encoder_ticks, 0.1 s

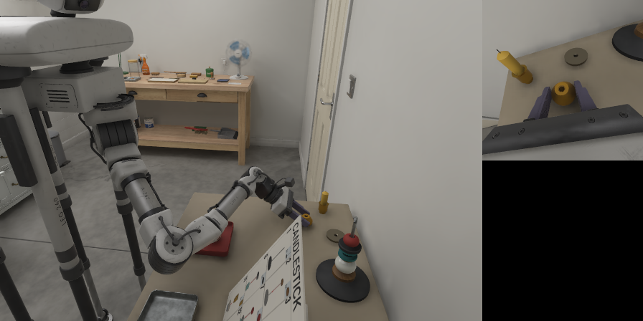R joints 50 58 -100 118 5 -80 -106, 802 98 27, 82 -7 -57, -8 -100 1, 45. Torso joints 665. Base. Camera 695 -685 617, -13 89 -44, 99 14 0
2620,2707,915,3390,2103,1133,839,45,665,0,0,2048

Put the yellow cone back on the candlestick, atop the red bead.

2627,2738,963,3423,2156,1100,818,35,665,0,0,2048
